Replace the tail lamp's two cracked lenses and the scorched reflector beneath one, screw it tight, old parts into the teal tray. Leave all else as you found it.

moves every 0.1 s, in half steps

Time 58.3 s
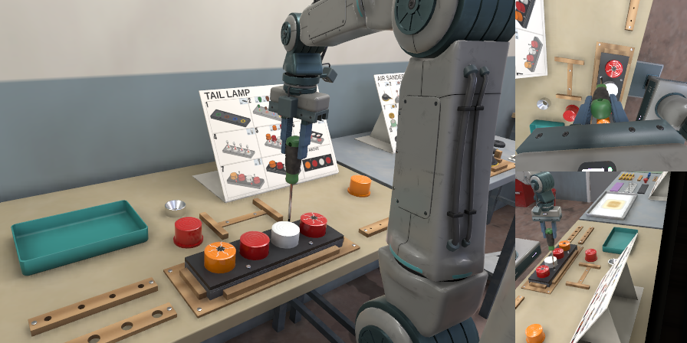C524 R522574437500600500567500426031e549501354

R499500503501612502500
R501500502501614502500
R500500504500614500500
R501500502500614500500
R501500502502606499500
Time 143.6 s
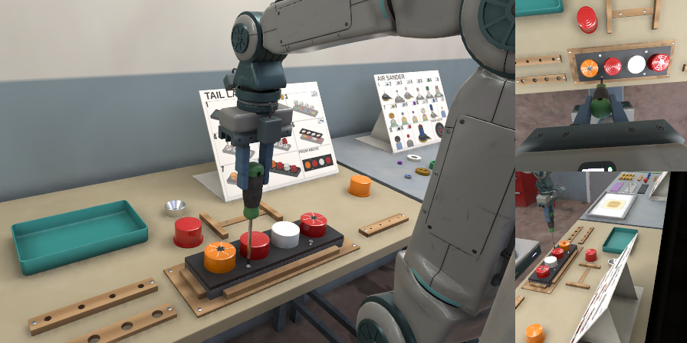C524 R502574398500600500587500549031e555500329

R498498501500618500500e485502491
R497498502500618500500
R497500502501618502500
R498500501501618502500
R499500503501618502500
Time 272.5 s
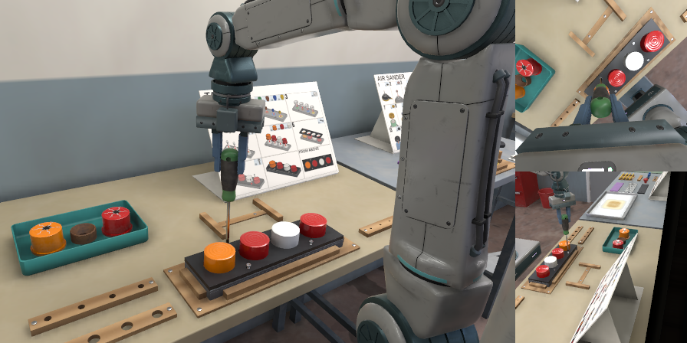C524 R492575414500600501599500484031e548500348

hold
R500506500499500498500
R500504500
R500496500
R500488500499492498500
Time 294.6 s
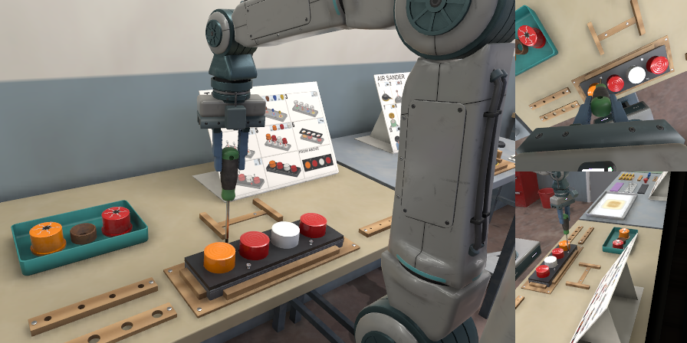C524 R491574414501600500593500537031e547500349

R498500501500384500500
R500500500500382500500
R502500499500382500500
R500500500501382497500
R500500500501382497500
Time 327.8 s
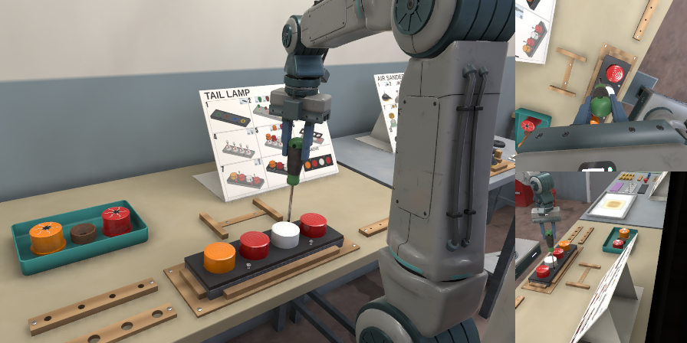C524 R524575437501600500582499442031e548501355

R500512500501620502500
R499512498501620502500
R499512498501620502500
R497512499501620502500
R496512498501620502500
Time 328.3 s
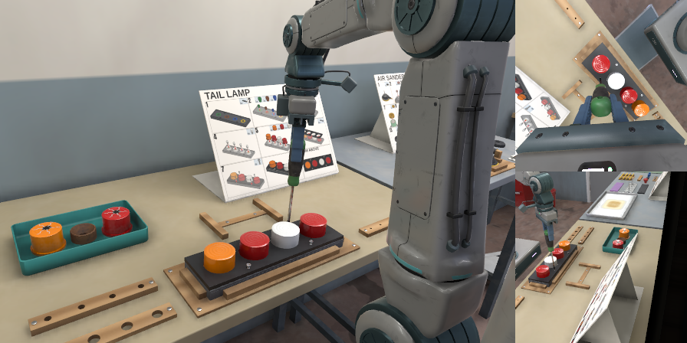C524 R523575437500600499496499400031e549501354

R496512498501612502500
R497512499501572502500
hold
R498512501498506501500
hold
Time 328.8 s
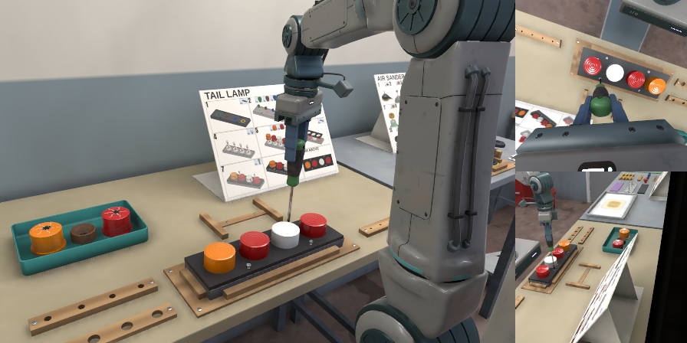C524 R523575436500600500446500416031e549501354

R498510501
R500500500
R500492500500494500500
R500490500500452500500
R502494499498408501500
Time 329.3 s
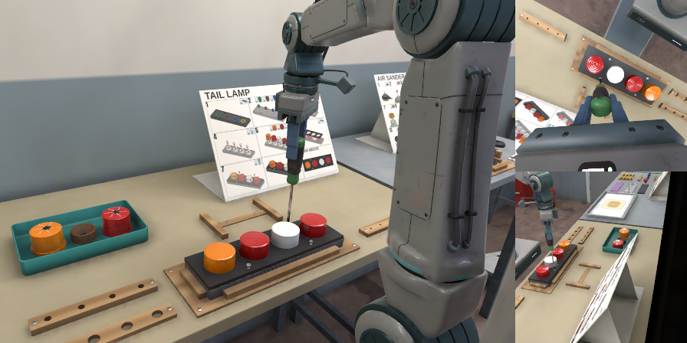C524 R523574436500600500468500405031e549501354

R503498501498388501500
R504500502500382500500
R501500502499382498500
R501500502499382498500
R499500503499382498500
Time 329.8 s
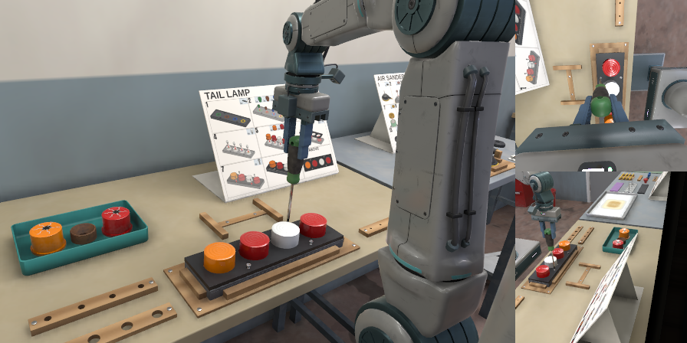C524 R523574437500600499570499428031e549501354

R501500502500382500500
R499500503500382500500
R499500503500382500500
R499500503499382498500
R498500501499384498500
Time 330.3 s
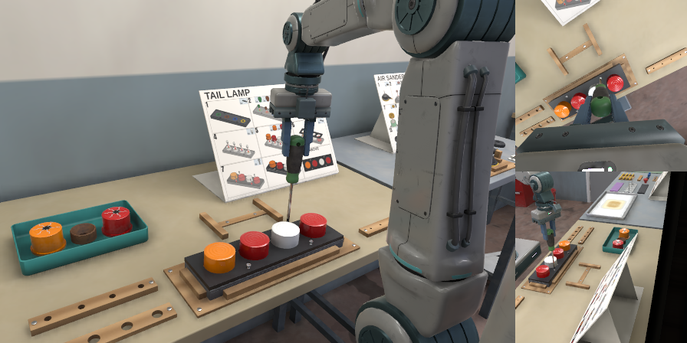C524 R523574437501600500595499530031e549501354

R498500501499384498500
R498498501500382500500
R498498501500382500500
R497500499500382500500
R499500498499382498500
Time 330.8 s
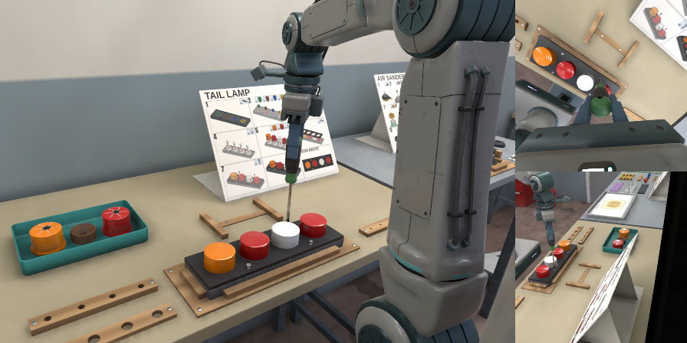C524 R523574437500600500517500599031e549501354

R499500498499382498500
R499500498500382500500
R499500498500382500500
R501500497500382500500
R501502497500390500500
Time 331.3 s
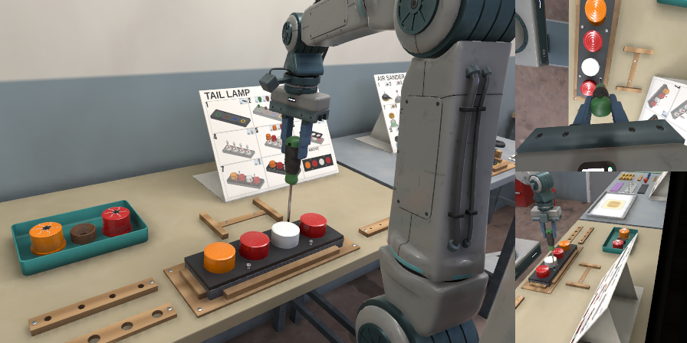C524 R523574437499600500420499560031e549501354

R500508500500432500500
R500516500500484500500
R500514500500544500500
R498512501500592500500
R499510503498616501500
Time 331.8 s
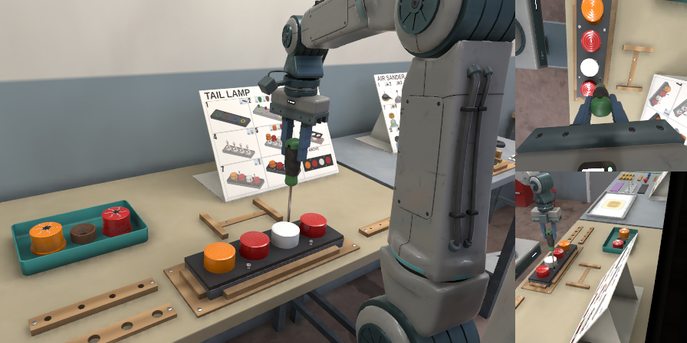C524 R523575437500600501437499578031e549501354

R499510503498620501500
R501510502501620502500
R500510500501620502500
R500510500499620503500
R498510501499620503500
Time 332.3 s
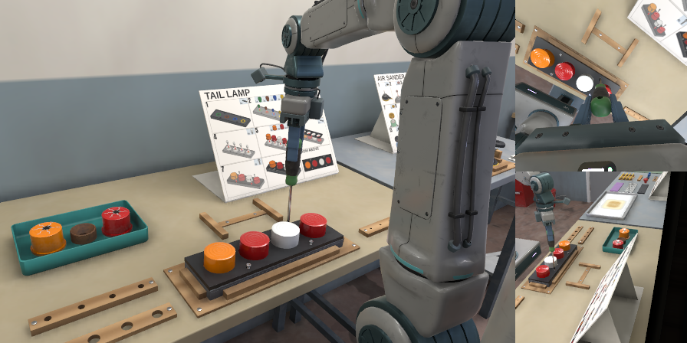C524 R523575437501600501541499591031e549501354

R498510501499620503500
R498510501499620503500
R500510500499620503500
R500510500499620503500
R500510500501620502500
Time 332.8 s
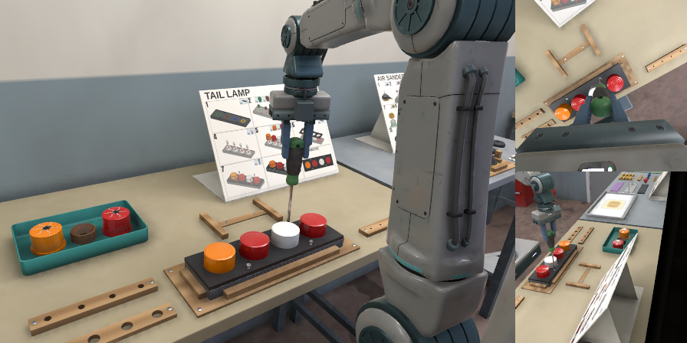C524 R523575437501600500600499504031e548501355

R500510500501620502500
R500510500502620503500
R500512500502620503500
R499512498501620502500
R499512498501620502500
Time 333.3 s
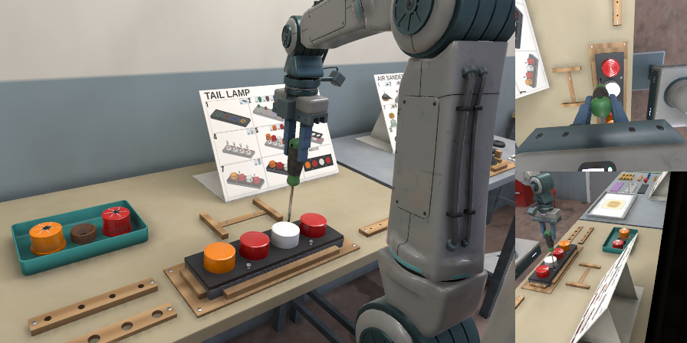C524 R523575437501600499549499413031e548501355

R499512498501620502500
R499512498501620502500
R496512498501620502500
R496512498501612502500
R497512499501570502500
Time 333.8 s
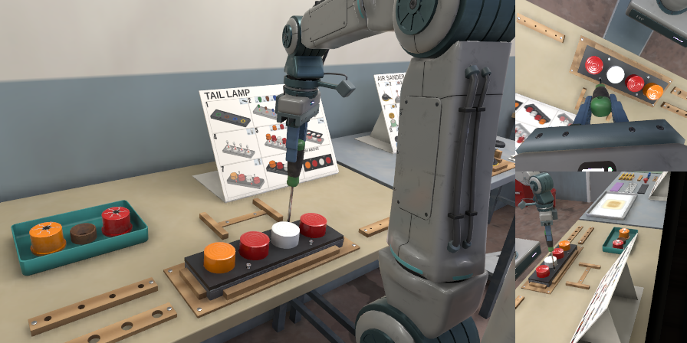C524 R523575436500600500450500413031e549501354

R498512501498528501500
hold
hold
R500500500
R500492500500492500500
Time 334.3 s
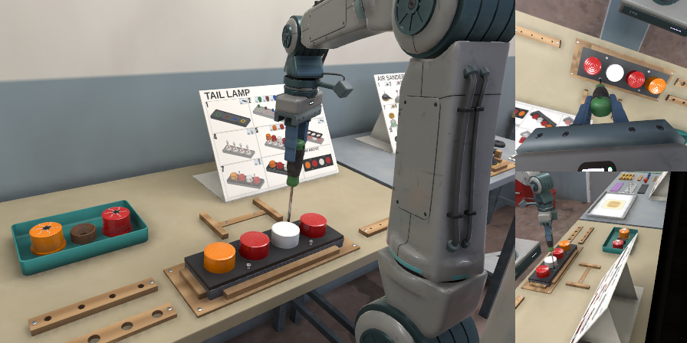C524 R523575436500600499446500416031e549501354

R500490500500452500500
R502492499500408500500
R503498501500388500500
R502500503499382498500
R501500502499382498500
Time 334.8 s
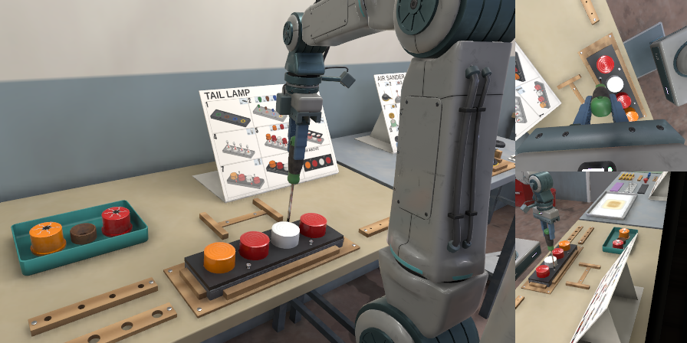C524 R523574437501600500533500405031e549501354

R501500502497382499500
R501500502497382499500
R500500504500382500500
R499500503500384500500
R500500500499384498500
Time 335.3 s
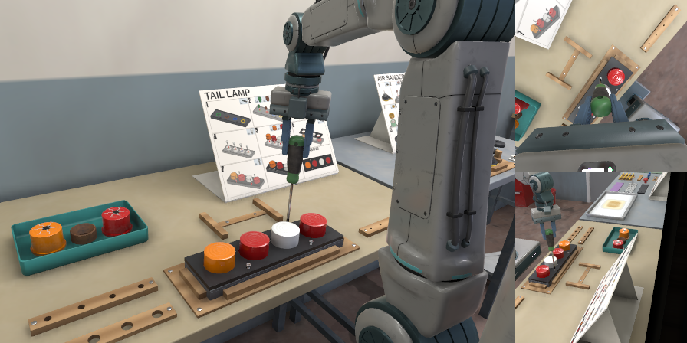C524 R523574437500600500599500486031e549501354

R498500501499382498500
R499500503500382500500
R499500503500382500500
R498500501499382498500
R497500499499382498500
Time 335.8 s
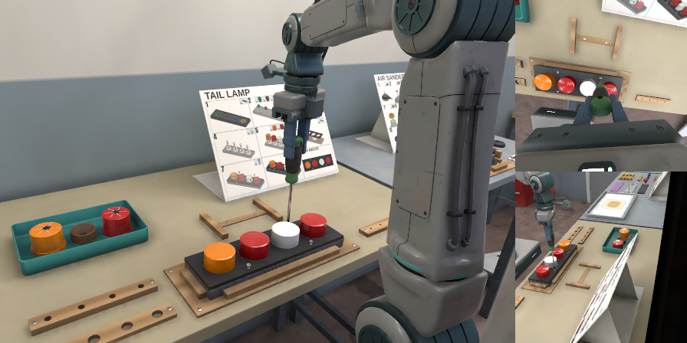C524 R523574438500600500566500575031e549501355

R497498499500382500500
R499498498500382500500
R499500498500382500500
R499500498499382498500
R499500498499382498500
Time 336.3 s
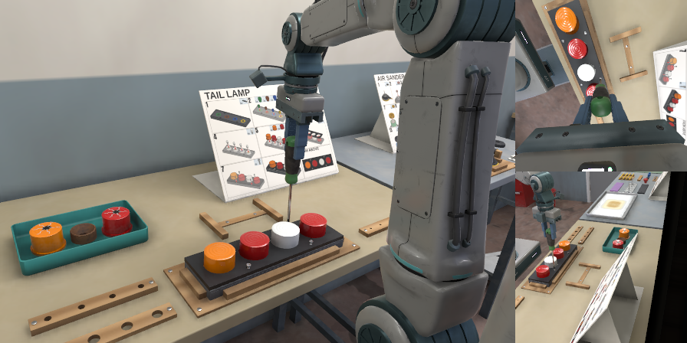C524 R523574437500600500452500588031e549501354

R499500498500382500500
R499502498500392500500
R501508497500432500500
R500516500500482500500
R501512502500544500500
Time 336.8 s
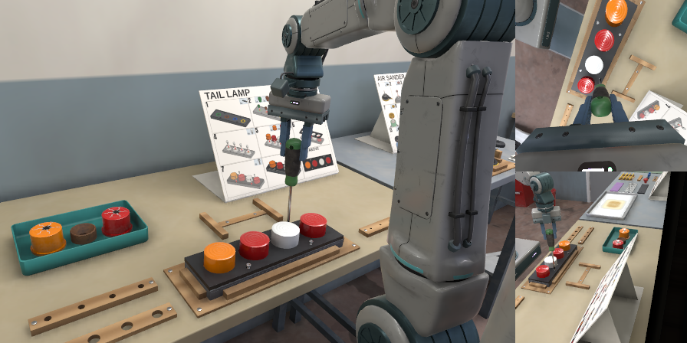C524 R523575437499600500410499544031e549501354

R499512503500594500500
R499510503500616500500
R501510502500618500500
R501510502499620503500
R501510502499620503500
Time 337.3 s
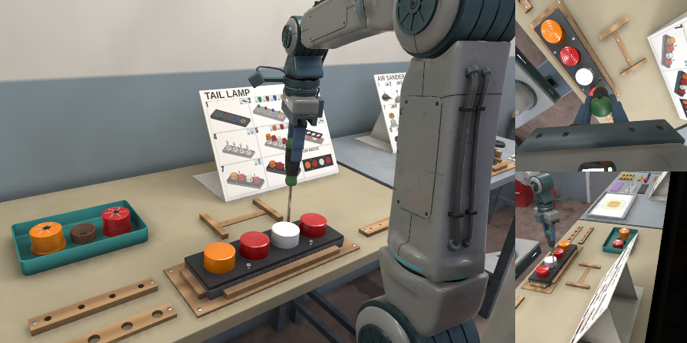C524 R523575437500600501498499600031e549501354

R500510500498620501500
R497510499500620500500
R499510498499620503500
R500510500499620503500
R500510500499620503500
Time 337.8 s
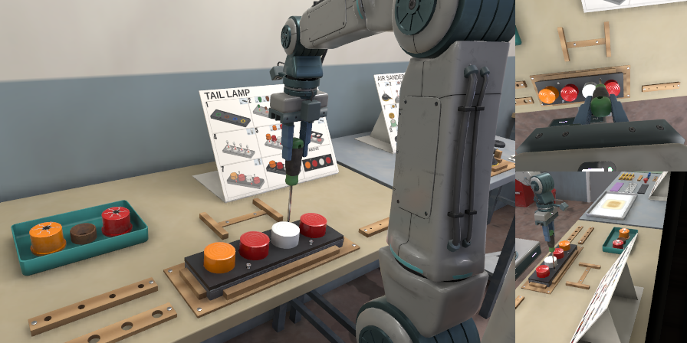C524 R523575437501600501588498547031e549501355

R500510500499620503500
R500510500500620504500
R500510500500620504500
R500510500501620502500
R499510498501620502500
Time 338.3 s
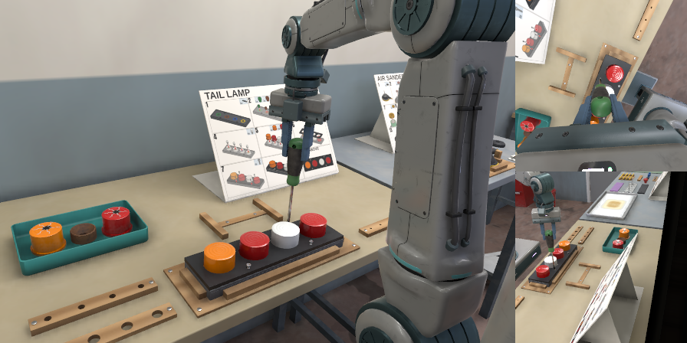C524 R524575437501600500587499452031e548501355

R499510498501620502500
R499510498502620503500
R499510498501620502500
R496510498501620502500
R496510498501620502500
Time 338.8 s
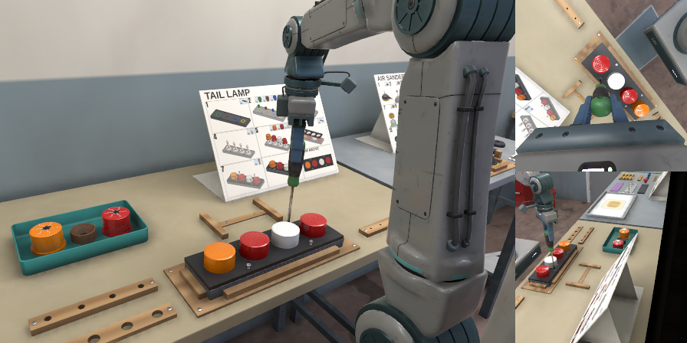C524 R523575436500600499485500401031e549501354

R497510499501612502500
R498510501501572502500
R498510501
R498510501500506500500
hold
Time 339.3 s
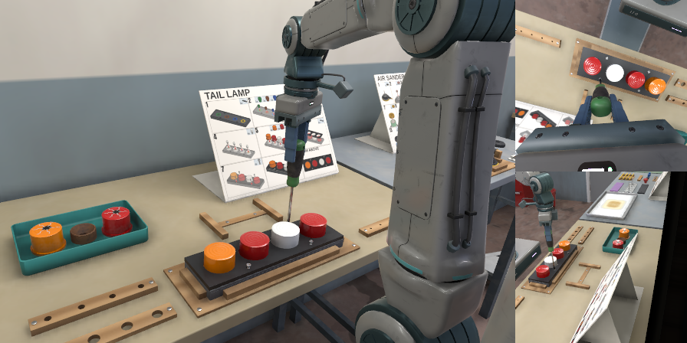C524 R523575436500600500446500416031e549501354

hold
R500500500
R500492500500494500500
R500490500500452500500
R502494499500408500500
R503498501498388501500
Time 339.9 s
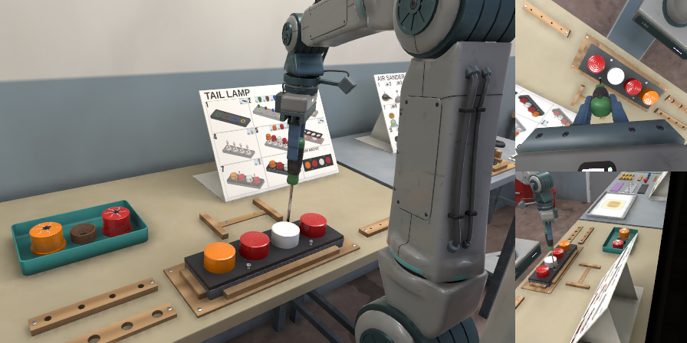C524 R523574436500600500478500402031e549501353

R504500502497382499500
R502500503499382498500
R501500502500382500500
R501500502500382500500
R501500502499382498500
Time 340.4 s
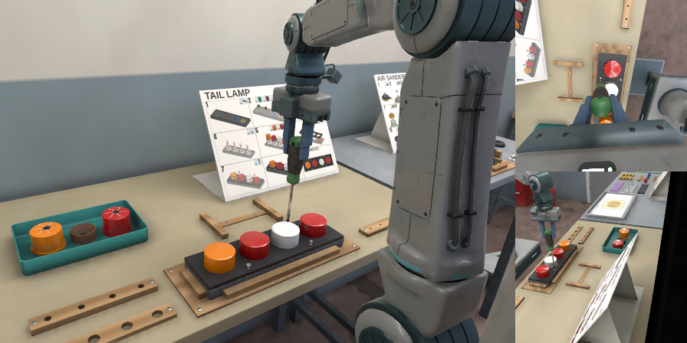C524 R524574437500600500577500436031e549501354

R499500503499382498500
R499500503499382498500
R499500503500384500500
R499500503500384500500
R498500501499382498500
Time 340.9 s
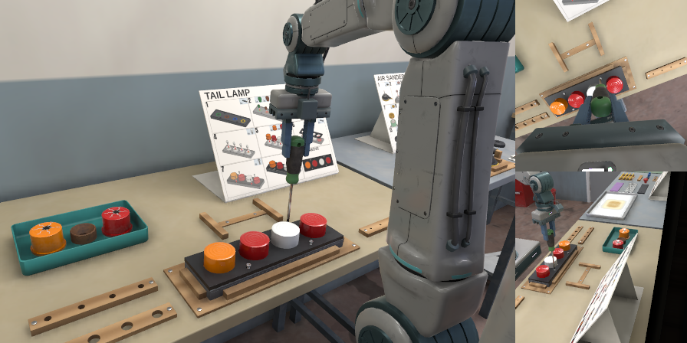C524 R523574437500600500592500540031e549501354

R498500501499382498500
R496500500500382500500
R497498499500382500500
R499498498499382498500
R499500498499382498500
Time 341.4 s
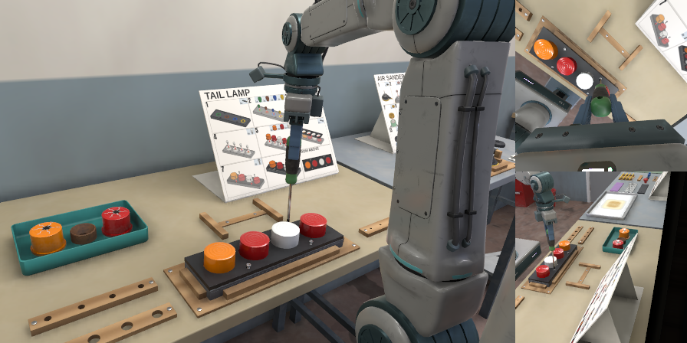C524 R523574437500600501517499599031e549501354

R497500499500382500500
R499500498500382500500
R501500497500382500500
R501502497499390498500
R499508498500432500500
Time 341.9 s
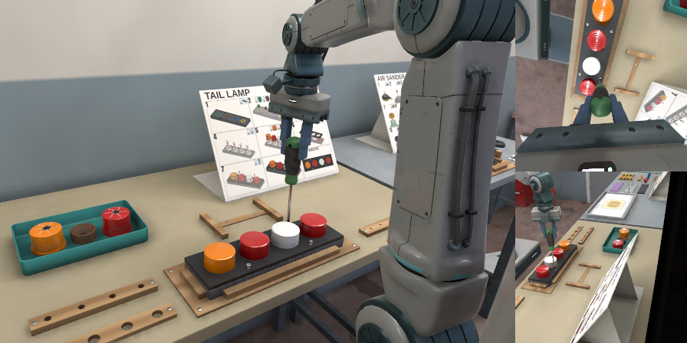C524 R523574437500600500414500552031e549501354

R500516500500484500500
R501512502500546500500
R499512503500592500500
R499510503500614500500
R501510502500620500500
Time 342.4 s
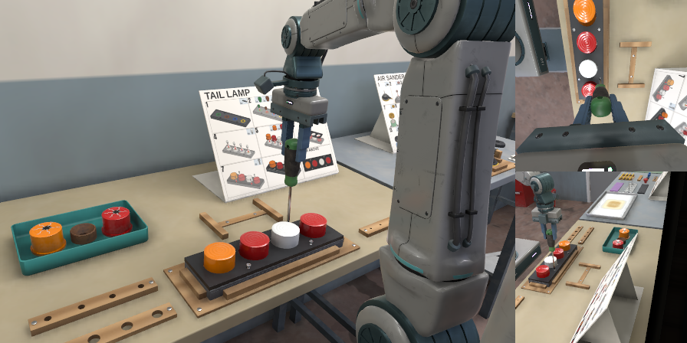C524 R522575437500600501446499584031e549501354

R501510502499620503500
R501510502499620503500
R500510500498620501500
R497510499498620501500
R499510498499620503500
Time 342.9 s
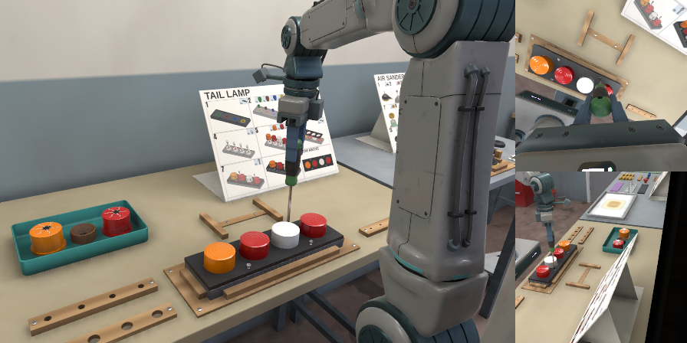C524 R523575437501600501551499586031e549501354

R500510500499620503500
R500510500499620503500
R498510501499620503500
R500512500499620503500
R500512500500620504500
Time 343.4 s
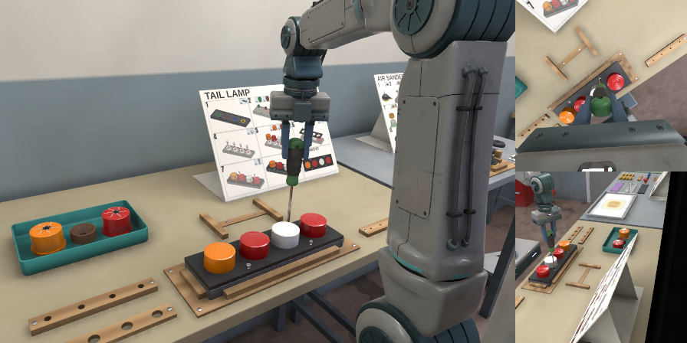C524 R523575437502600500600498494031e548501355

R499512498502620503500
R499512498501620502500
R499512498501620502500
R500512500501620502500
R499512498501620502500
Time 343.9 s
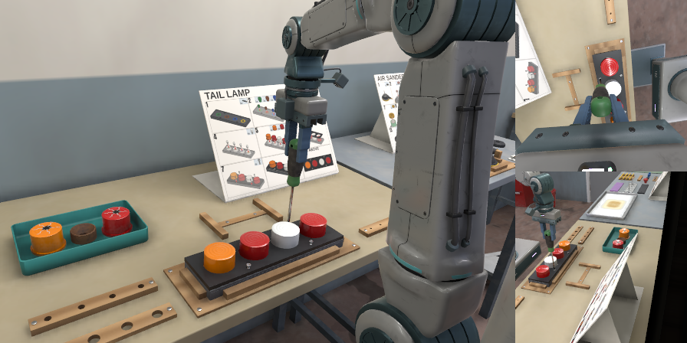C524 R524575437501600499540499408031e548501355

R496512498501620502500
R496512498501620502500
R496512498501612502500
R497512499501572502500
R498512501498528501500
